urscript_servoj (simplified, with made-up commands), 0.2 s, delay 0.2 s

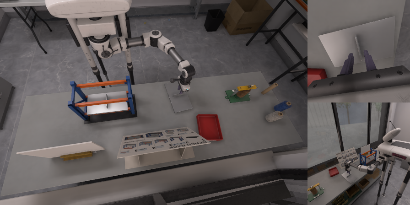R joints -100 92 86 84 89 94 102, 548 491 91, 0 0 -100, -100 -6 0, 29. Torso joints 689. Base. Camera 1021 140 981, -42 14 -90, 20 98 5
servoj([-1.7488, 1.6003, 1.5082, 1.4747, 1.5448, 1.6365, 1.7784])
rq_move(188)
set_torso([0.689])
set_base([0.000, 0.000, 0.0000])

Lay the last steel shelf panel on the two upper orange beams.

servoj([-1.7494, 1.5945, 1.5152, 1.4700, 1.5590, 1.6223, 1.7863])
